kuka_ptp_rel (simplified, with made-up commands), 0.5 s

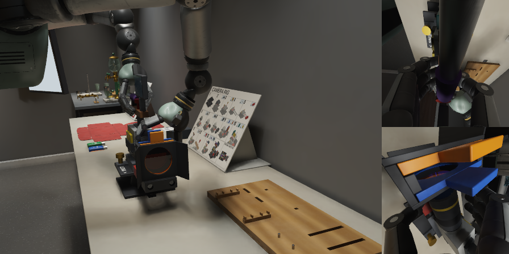R joints 96 33 -123 100 -63 38 -5, 375 -147 140, -57 21 -79, -74 28 61, 75, tips 0 -47 145, 23 45 147, 0 45 147, -23 45 146. L joints 101 30 -102 123 -59 7 -5, 396 0 235, -7 -33 -94, 99 -17 -2, 19, tips 0 20 144, 23 -17 146, 0 -17 146, -23 -17 146. Torso joints 880. Base. Camera -4 -1038 406, 48 85 -21, 86 -50 -5

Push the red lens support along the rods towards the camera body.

R: PTP_REL {A1 -1.21, A2 -3.76, A3 -2.23, A4 -6.11, A5 -4.01, A6 6.48, A7 -1.10}
R: GRIP(75.3)
L: GRIP(4.1)
